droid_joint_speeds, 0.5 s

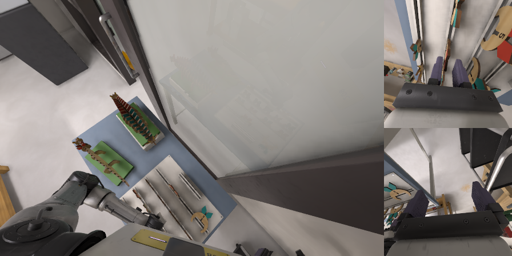R joints -66 21 19 133 -149 87 -139, -23 -371 184, -30 7 -95, -62 -77 14, 94. L joints 12 37 -109 120 10 -85 -20, -14 145 95, -16 10 -98, 82 -54 -19, 24. Torso joints 683. Camera 215 13 920, 36 9 -93, 24 -97 0

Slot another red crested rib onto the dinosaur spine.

[0.00, 0.00, 0.00, 0.00, 0.00, 0.00, 0.00, 0.00, -0.04, -0.01, -0.01, -0.15, -0.07, 0.14, 0.00, 0.75, 0.000]
